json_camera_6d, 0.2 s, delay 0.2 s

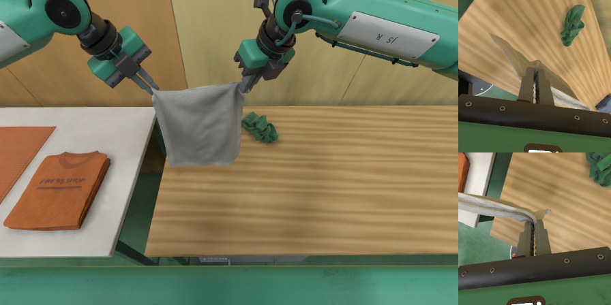R 42 -161 491, -32 35 88, 85 -32 43, 4. L -189 -159 490, 32 34 89, 73 -68 0, 5. Base. Head 0 52. Camera 1575, 0 -61 -79
{"right": {"position": [0.042, -0.161, 0.491], "rotation": [-0.427, -0.883, 0.194, 0.847, -0.316, 0.427], "gripper": 0.004}, "left": {"position": [-0.189, -0.159, 0.490], "rotation": [-0.601, -0.653, 0.461, 0.735, -0.678, -0.004], "gripper": 0.005}, "base": [0.000, 0.000, 0.000], "head": [-0.001, 0.907]}

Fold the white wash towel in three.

{"right": {"position": [0.075, -0.121, 0.490], "rotation": [-0.420, -0.878, 0.229, 0.853, -0.296, 0.429], "gripper": 0.000}, "left": {"position": [-0.157, -0.120, 0.490], "rotation": [-0.589, -0.649, 0.481, 0.747, -0.665, 0.017], "gripper": 0.000}, "base": [0.000, 0.000, 0.000], "head": [-0.003, 0.907]}
